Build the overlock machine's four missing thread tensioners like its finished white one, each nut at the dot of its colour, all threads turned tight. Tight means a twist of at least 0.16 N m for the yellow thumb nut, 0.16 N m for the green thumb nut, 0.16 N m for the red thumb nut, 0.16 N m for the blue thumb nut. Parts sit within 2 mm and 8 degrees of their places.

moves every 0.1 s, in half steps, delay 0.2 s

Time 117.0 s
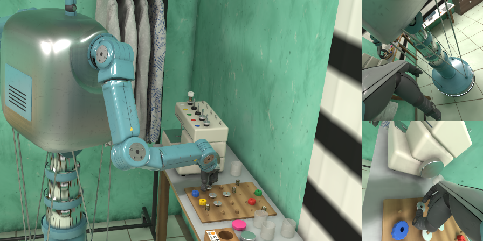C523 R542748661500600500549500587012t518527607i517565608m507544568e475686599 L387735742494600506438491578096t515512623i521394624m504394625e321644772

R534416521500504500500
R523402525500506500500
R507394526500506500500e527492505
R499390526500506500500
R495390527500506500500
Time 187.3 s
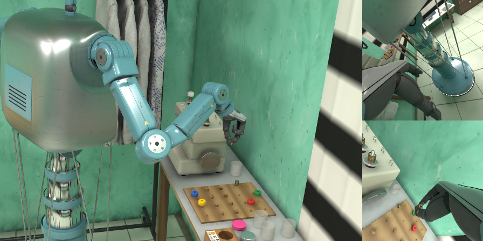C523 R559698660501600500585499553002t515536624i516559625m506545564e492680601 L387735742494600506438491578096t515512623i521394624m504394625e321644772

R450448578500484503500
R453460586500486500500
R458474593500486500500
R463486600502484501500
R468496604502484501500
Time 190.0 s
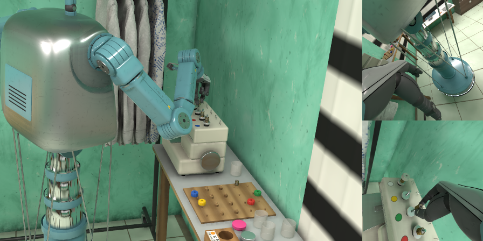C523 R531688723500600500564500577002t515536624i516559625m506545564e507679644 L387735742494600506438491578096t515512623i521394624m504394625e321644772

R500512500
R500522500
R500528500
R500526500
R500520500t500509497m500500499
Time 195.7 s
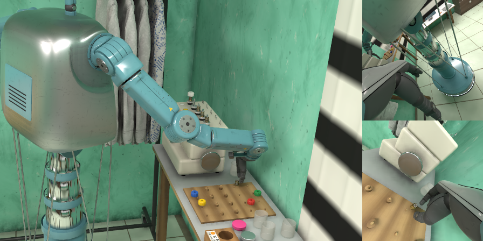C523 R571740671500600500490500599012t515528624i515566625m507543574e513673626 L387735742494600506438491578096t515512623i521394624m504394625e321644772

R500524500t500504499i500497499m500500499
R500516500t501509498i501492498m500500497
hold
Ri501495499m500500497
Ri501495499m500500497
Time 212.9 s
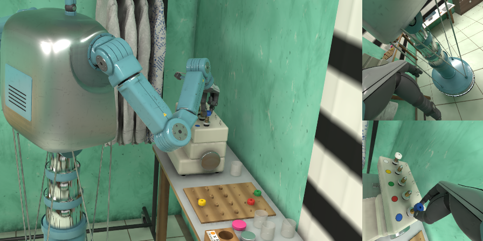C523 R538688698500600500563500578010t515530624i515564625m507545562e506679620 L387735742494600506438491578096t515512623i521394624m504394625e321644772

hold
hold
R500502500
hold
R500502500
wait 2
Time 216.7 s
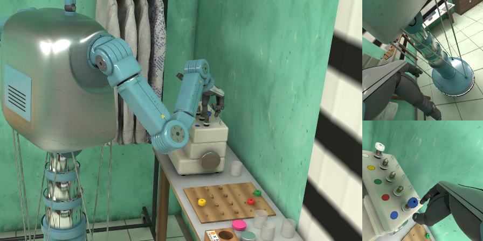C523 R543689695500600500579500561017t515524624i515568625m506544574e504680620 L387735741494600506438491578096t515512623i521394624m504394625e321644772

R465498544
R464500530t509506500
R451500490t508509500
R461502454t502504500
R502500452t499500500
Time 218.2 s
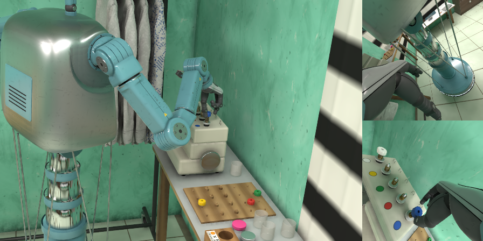C523 R540689700500600500579500561024t509518624i515570625m506544574e506680626 L387735741494600506438491578096t515512623i521394624m504394625e321644772

R461502454t502504500
R502500452t499500500
R531500460
R537502453
R537502468i499492499
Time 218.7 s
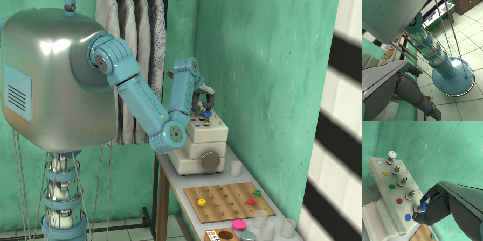C523 R534689697500600501578499562020t516525624i516575626m506544574e503682623 L387735742494600506438491578096t515512623i521394624m504394625e321644772

R548500514i500492499
R538498548i500498500
R498500548
R471500538i500501500
R465500544i500501500
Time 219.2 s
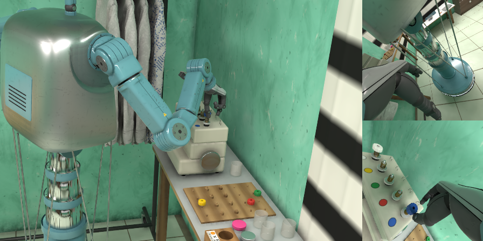C523 R544689698500600500579500561019t513522624i515569625m506544574e506680623 L388735742494600506438491578096t515512623i521394624m504394625e321644772

R463500529t509506500
R451500487t508509499
R462502455t503504500
R502500452t499501500
R529500462t498499500
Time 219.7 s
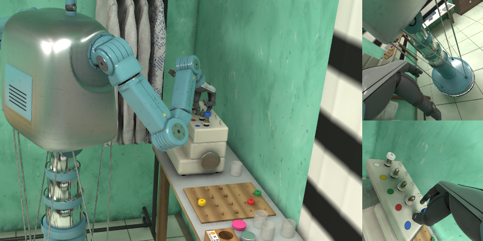C523 R533690701500600500579500561018t517524624i515570625m506544574e504682627 L388735742494600506438491578096t515512623i521394624m504394625e321644772

R537502453
R537502468i499492499
R548500514i500492499
R538498548i500498500
R498500548
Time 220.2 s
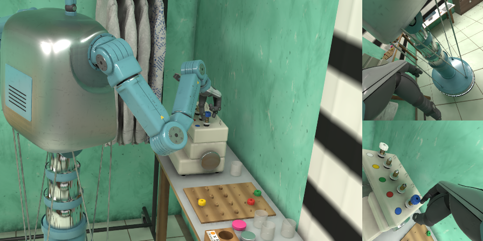C523 R540690692500600500579500561018t515524624i515570625m506544574e503680618 L387735741494600506438491578096t515512623i521394624m504394625e321644772

R469500537i500501500
R465500544t506503500
R464500530t509506500
R451500487t508509500
R461502454t502504500
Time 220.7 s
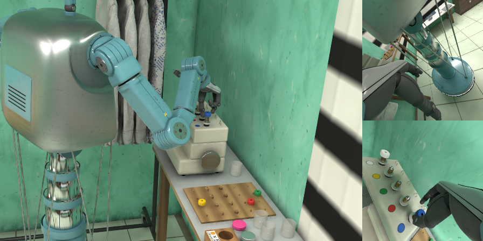C523 R538689703500600500579500562023t513519624i515570625m506544574e506681628 L387735741494600506438491578096t515512623i521394624m504394625e321644772

R502500452t499500500
R532500462
R537500453t498499500
R521502453i499493499
R506500474i499492499
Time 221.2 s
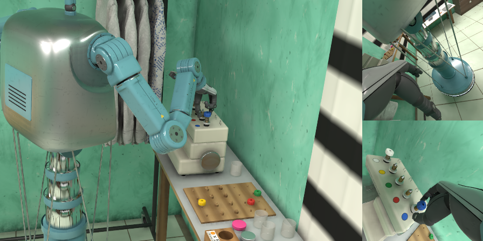C523 R536689695500600500579500562021t516524624i516576626m506544574e503681621 L387735742494600506438492578096t515512623i521394624m504394625e321644772

Ri500498500
hold
Ri500501500
hold
hold
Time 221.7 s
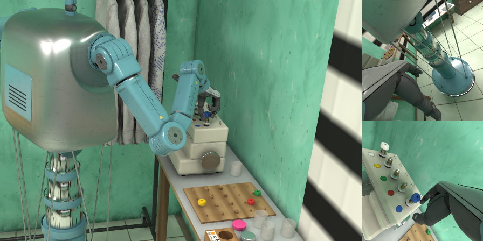C523 R538690690500600500579500561018t515524624i515569625m506544574e502680616 L387735742494600506438491578096t515512623i521394624m504394625e321644772

R529500527
R550500550
R522500552
R478500542
R464500540
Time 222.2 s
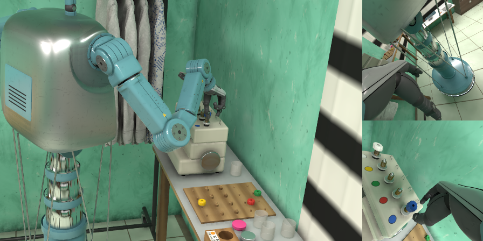C523 R544690697500600500579500561018t515524624i515570625m506544574e505679621 L388735742494600506438491578096t515512623i521394624m504394625e321644772

R464500543t508502500
R457500511t511508500
R452502467
R481500448t501502500
R519500456t498500500
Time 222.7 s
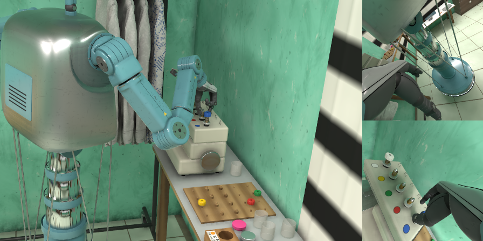C523 R536690704500600500579500561020t515522624i515570625m506544574e505681629 L387735742494600506438491578096t515512623i521394624m504394625e321644772

R535500459
R536502454i499494499
R542502488i499492499
R550500534
R520500554i500499500
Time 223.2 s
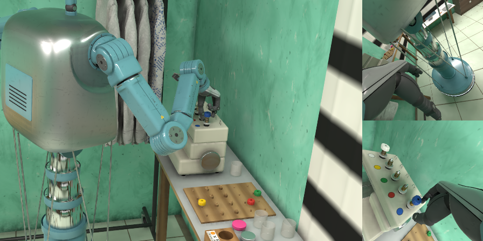C523 R539690691500600500579500561018t515524624i515571625m506544574e503680617 L388735741494600506438491578096t515512623i521394624m504394625e321644772

R480500543
R465498538i500501500
R465500541t508503500
R456500512t510507500
R450500469t507508499
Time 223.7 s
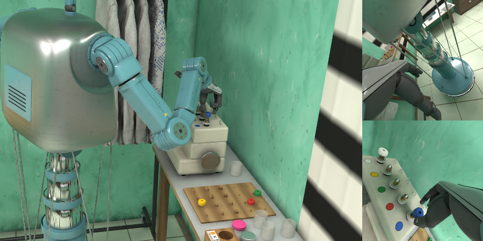C523 R540690700500600500579500561024t508518624i515569625m506544574e506680626 L388735741494600506438491578096t515512623i521394624m504394625e321644772

R481500448t501502500
R520500457t498500500
R536502460
R531502450i499494499
R512500461i499492499
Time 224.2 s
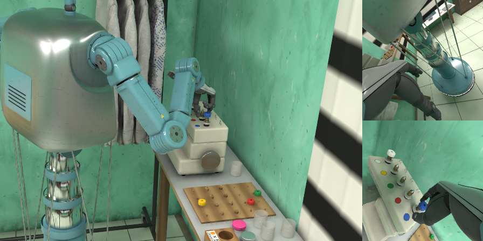C523 R535689696500600501579499562020t516525624i516576626m506544574e503681622 L387735742494600506438492578096t515512623i521394624m504394625e321644772

Ri500496500
Ri500499500
hold
hold
hold
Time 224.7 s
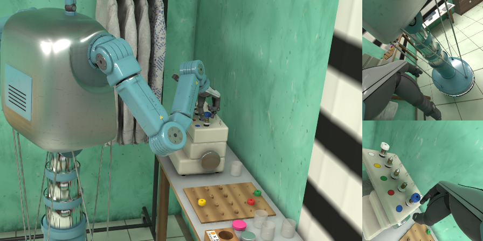C523 R538690690500600500579500561017t515524624i515569625m506544574e502680615 L387735742494600506438491578096t515512623i521394624m504394625e321644772

hold
R529502527
R550502550
R522500552
R478500542
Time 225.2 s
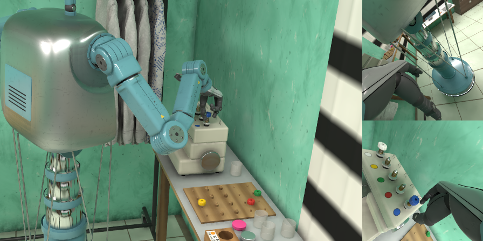C523 R542690693500600500579500561018t515524624i515569625m506544574e504680618 L387735742494600506438491578096t515512623i521394624m504394625e321644772

R464500540t502500500
R467500543t508503500
R458500512t510507500
R452500467t505507499
R478500448t500502500
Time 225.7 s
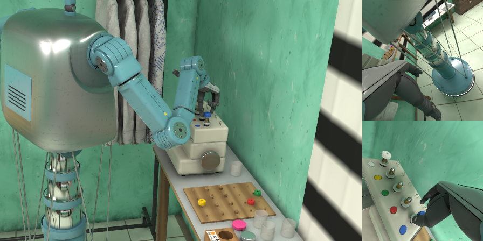C523 R537690704500600500579500561021t514521625i515569625m506544574e506681628 L387735742494600506438491578096t515512623i521394624m504394625e321644772

R519500456t498500500
R538502458
R536502452
R525502474i499492499
R521498512i500497500
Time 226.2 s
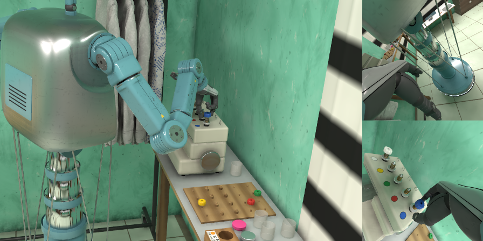C523 R537690694500600500579500562020t515524624i515575626m506544574e503681619 L388735742494600506438492578096t515512623i521394624m504394625e321644772

R506500536
R489500538500494500500
R483500523500458500500
R492500509500420500500
R500500500500400500500
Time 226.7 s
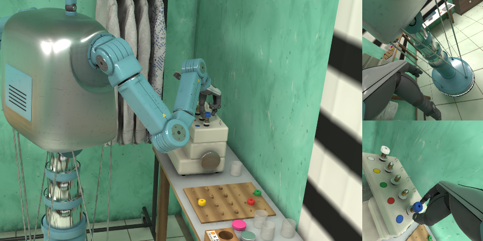C523 R538690698500600500576500565018t515524624i515569625m506544574e505680621 L387735742494600506438491578096t515512623i521394624m504394625e321644772

R501500498502394501500
R501498498502394501500e534464497
R503498500503396500500
R502500501502396501500
R500500500500402500500
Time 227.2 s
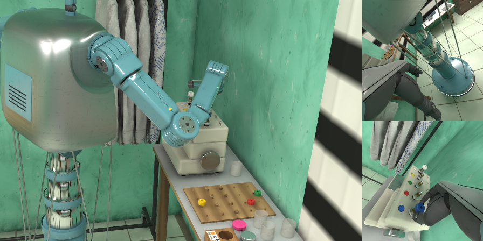C523 R538690698500600499496501600018t515524624i515569625m506544574e512671615 L387735742494600506438491578096t515512623i521394624m504394625e321644772

R500498500501436498500
hold
R498500499500496500500
R500500500
hold
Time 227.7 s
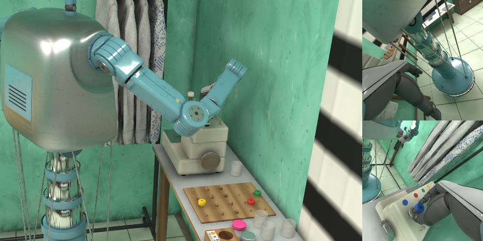C523 R538690698500600500443500582018t515524624i515569625m506544574e519666624 L387735742494600506438491578096t515512623i521394624m504394625e321644772

hold
Rt500504500i500495500
hold
Rt500504500i500495500
Rt500504500i500495500
Rt500504500i499500500
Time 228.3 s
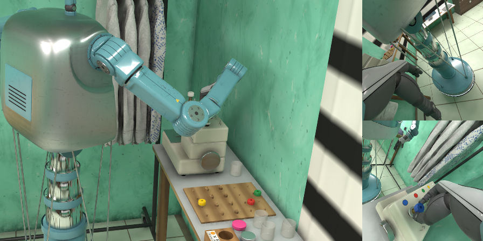C523 R538690698500600500443500582014t515527624i515566626m506544574e519666624 L387735742494600506438491578096t515512623i521394624m504394625e321644772

Rt500504499i500494498
Rt501515495i503483494m500500498
Rt502525490i505472489m500500497
R500500500500510500500t503529488i506470487m500500497
R498500499500528500500m500500497
R498500499500540500500m500500497
R500500500500544500500m500500497
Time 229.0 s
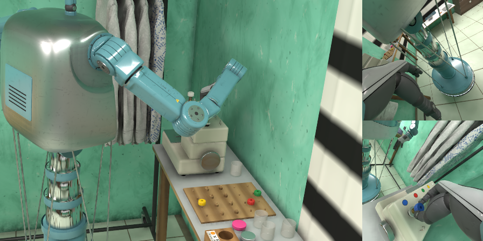C523 R538690698500600500443500582008t515530624i516563625m506544572e519666624 L387735742494600506438491578096t515512623i521394624m504394625e321644772

R500500500500544500500m500500497e482516477
R500500500500544500500
R500500500500544500500t506528488m500500497
R500500500500544500500
R501500498500544500500
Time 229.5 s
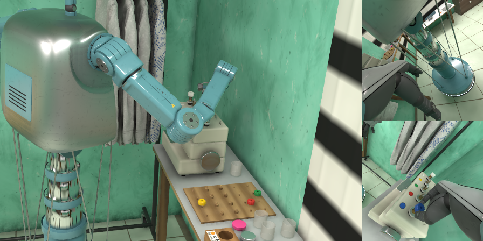C523 R538690698500600500480500598008t513531624i515563625m506544567e515669617 L387735742494600506438491578096t515512623i521394624m504394625e321644772

R501500498500546500500m500500497
R500500500500546500500
R500500500500544500500
R500500500500544500500
R501500498500544500500e484520510
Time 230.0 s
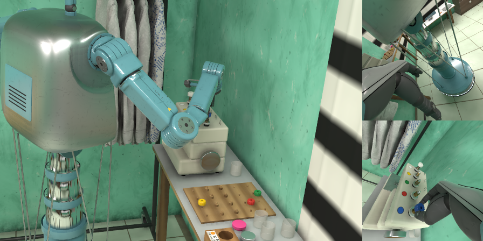C523 R538690698500600500521500598008t513531624i515563625m507544563e511672614 L387735742494600506438491578096t515512623i521394624m504394625e321644772

R501500498500544500500
R501500498500546500500
R501500498500546500500
R501500498500546500500t508529489m500501500
R501500498498538499500
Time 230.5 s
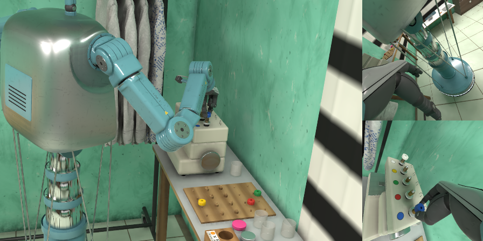C523 R538690698500600500557500582008t512531623i515563625m507544563e507676616 L387735742494600506438491578096t515512623i521394624m504394625e321644772

R501500498498526499500
R501500498499518502500t510529489
R500500497499516502500
R500500497500516500500
R500500500500498500500t511529488i505472488
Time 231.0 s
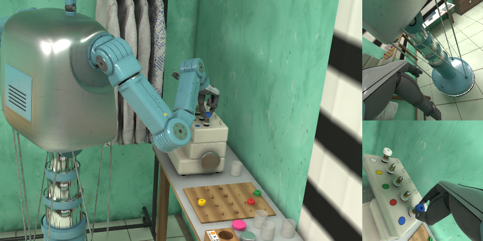C523 R538690698500600501578500562009t511530624i515562625m507545563e506679622 L387735742494600506438491578096t515512623i521394624m504394625e321644772

hold
hold
hold
Rt511530488
R499500502500504500500
